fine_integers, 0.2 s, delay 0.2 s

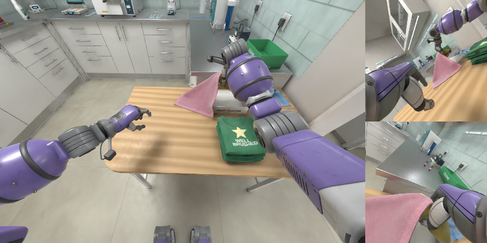R 718 -218 941, 8 -5 -100, 90 -43 9, 8, tips 15 31 123, 15 63 124, 6 45 63, -10 43 56. L 477 152 917, 47 -33 -82, -67 47 -57, 24, tips 15 -19 124, 15 -74 126, 6 -44 74, -10 -40 66. Base. Head 0 52. Camera 161 0 1309, 62 0 -78, 0 -100 0
71789,-21828,94148,25949,16257,619,842,1518,3091,12315,1529,6319,12449,645,4548,6262,-985,4268,5572,47691,15197,91666,-12740,24486,-7782,2438,1497,-1939,12411,1542,-7388,12559,564,-4365,7441,-988,-4038,6582,0,0,0,-17,9019

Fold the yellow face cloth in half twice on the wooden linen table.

71609,-20875,95748,25747,15897,952,0,1577,3873,12114,1632,5508,12235,646,4530,6248,-983,4271,5564,47687,15198,91666,-12741,24486,-7782,2430,1558,-1992,12411,1516,-7319,12553,556,-4360,7445,-989,-4037,6576,-6,0,0,-13,9017
